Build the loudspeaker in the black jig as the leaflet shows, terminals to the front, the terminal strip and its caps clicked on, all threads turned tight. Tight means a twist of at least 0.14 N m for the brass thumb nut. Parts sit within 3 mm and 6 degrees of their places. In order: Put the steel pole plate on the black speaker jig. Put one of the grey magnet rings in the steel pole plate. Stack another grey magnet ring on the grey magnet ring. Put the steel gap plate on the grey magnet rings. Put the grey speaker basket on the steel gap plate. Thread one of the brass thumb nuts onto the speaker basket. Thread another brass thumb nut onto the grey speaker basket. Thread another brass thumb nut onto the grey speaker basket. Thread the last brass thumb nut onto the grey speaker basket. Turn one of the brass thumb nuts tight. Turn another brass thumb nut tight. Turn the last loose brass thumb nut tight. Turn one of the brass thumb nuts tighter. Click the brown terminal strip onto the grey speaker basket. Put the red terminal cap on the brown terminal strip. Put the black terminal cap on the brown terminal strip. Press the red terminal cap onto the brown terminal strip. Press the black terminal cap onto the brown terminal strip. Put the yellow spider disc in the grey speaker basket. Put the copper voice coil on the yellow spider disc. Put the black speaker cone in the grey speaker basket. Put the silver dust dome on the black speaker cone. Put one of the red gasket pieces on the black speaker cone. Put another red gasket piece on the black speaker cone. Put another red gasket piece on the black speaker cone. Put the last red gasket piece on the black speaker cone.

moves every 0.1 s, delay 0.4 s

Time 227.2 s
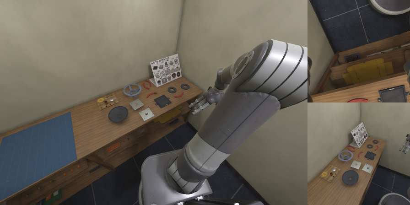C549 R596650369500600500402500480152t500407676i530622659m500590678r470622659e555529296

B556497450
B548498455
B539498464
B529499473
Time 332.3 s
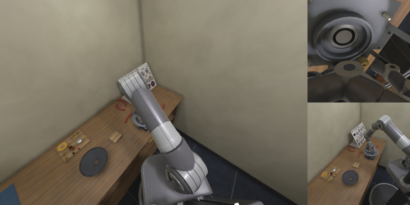C549 R479699367515582445588464470018t500490664i530448558m500532678r470447556e480571337

R486461506501491506500
R469473496504482512500
R454490490506473517500
R447498488507469519500
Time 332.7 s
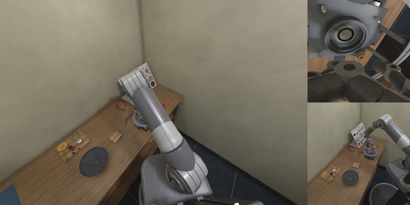C549 R479688376514583446589466471022t500488666i530448558m500534679r470447556e483567337

R446499488508468519500
R447499488509467517500
R447499487509466515500
R446500487509466514500
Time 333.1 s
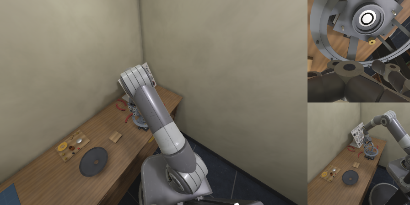C549 R460679374512590458599489505021t500488667i530448558m500533678r470447556e483558329

R447499488510466513500
R448499489511466511500
R447499488511465510500
R447500488512464508500
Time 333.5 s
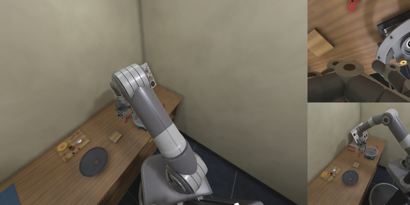C549 R436679369507597475584508554021t500488667i530448558m500533678r470447556e480555321

R448500488513465506500
R447500488513465504500
R447501488513465503500
R448503489514465501500
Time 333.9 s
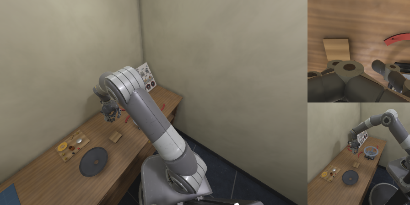C549 R413678364501600494542505590021t500488667i530448558m500533678r470447556e475554315

R448504488514465499500
R447506488515465498500
R448510489515466497500
R449514489515467495500
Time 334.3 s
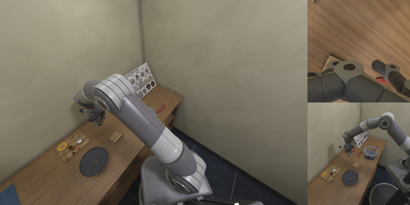C549 R392679360497599510497490599021t500488667i530448558m500533678r470447556e466559309

R450517489516468493500
R452522490516469493500
R454526490516471492500
R457531492515474491500
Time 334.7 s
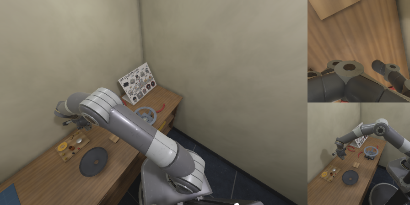C549 R369682355491596528446472580021t500488667i530448558m500533678r470447556e454570302

R462534492513478492500
R476532496509486495500
R490526499505493499500
R499515502
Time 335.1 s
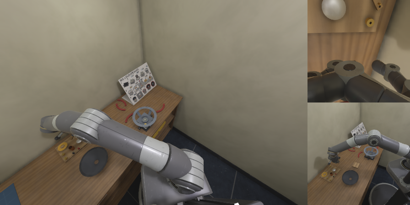C549 R347692351487589543414468540021t500488667i530448558m500533678r470447556e441592295

R501505502501500501500
hold
hold
hold
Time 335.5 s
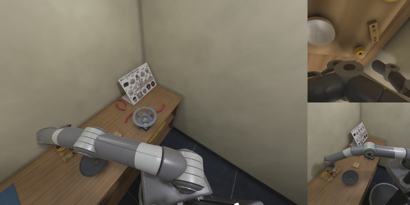C549 R339704349484585550406471520021t500488667i530448559m500533678r470447556e438606292

hold
hold
hold
R500505501t500499499
R499511500
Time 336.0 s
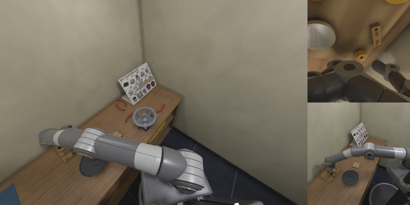C549 R339704349484585550406471520021t500488667i530448558m500533678r470447556e438606292

R499512500t500500499
R499508500
R500504500t500501499
hold
Rt500501499
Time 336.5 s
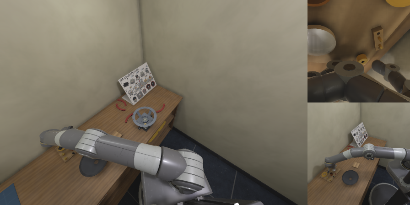C549 R338708349484585550406471520021t500488666i530448558m500533678r470447556e437610292

Rt500501499
hold
Rt500501499
hold
hold
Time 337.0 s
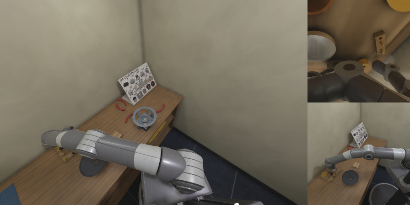C549 R338709349484585550406471520020t500489665i530448558m500533678r470447556e437611292

R500500499
hold
hold
hold
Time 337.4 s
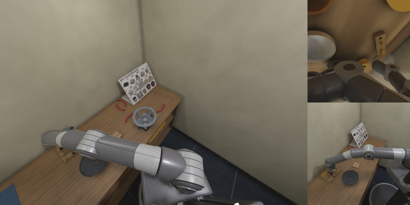C549 R338709349484585550407471520019t500490664i530448558m500533678r470447556e437611292

Rm500498501
Rm500495499
Rm500495499
Rm500495499
Rm500495499
Rm500495499
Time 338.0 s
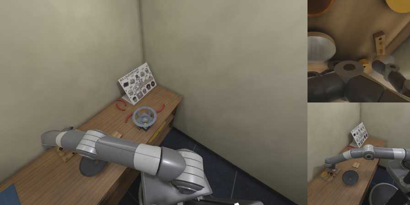C549 R338709349484585550407471520018t500490664i530448558m500532679r470447556e437611292

Rm500495499
Rt500500499m500495499
hold
hold
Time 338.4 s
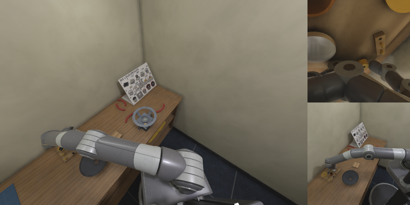C549 R338709349484585550407471520012t500490664i530448558m500526677r470447556e437611292

R501488500
R505478501499501500500t500502499
R520476505498506500500t500504498
R537482509496511500500
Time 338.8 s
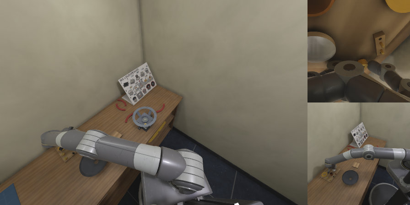C549 R338709349484585550407471520012t500489663i530448558m500524677r470447556e437611292

R546486511494514501500e515453511
R551488511494516500500e517458512
R552490511495517500500
R551491512495517499500
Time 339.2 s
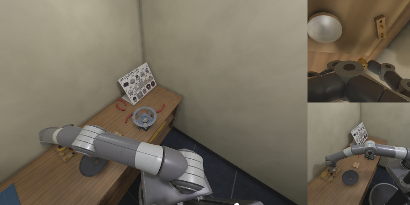C549 R349700352488587548410471531011t500490663i530448558m500525677r470447556e440596293

R551491511495517499500
R551490512496517499500
R551490512496517499500
R551491512497517498500
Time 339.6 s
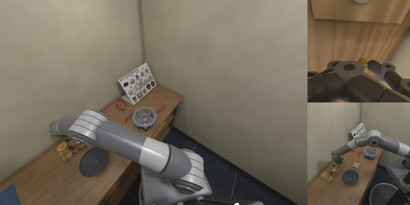C549 R369696356497590544419472551011t500490663i530448558m500525677r470447556e447578297

R551491512497517498500
R551491511498517498500
R551491512498517498500
R551491512498517498500
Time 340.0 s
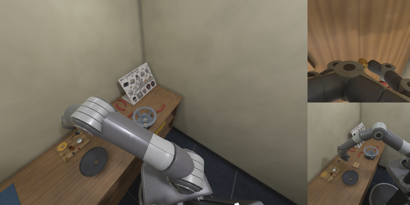C549 R391692360508592539434476571011t500490663i530448559m500525677r470447556e455567300

R551491512499517497500
R551491512500517497500
R551491512500517497500
R550491512500517496500
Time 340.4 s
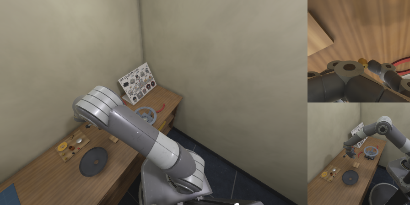C549 R414688365518593533454479586011t500490663i530448558m500525677r470447556e463558302

R550491511501517496500
R550491511502517496500
R550491511502517496500
R551491512502516496500
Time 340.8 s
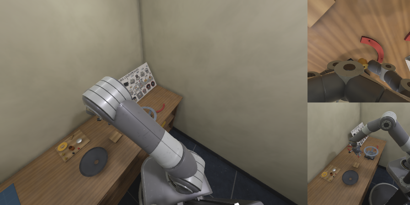C549 R436684370529592527476480595011t500490663i530448559m500525677r470447556e469553303

R551491512503516496500
R550491512504516496500
R549496511504515495500
R546503510503514495500
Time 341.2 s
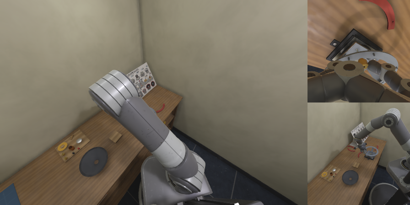C549 R459680375540589520500478598011t500490663i530448559m500525677r470447556e474549305

R531519507502509497500
R519533503
R517533500
R520525499
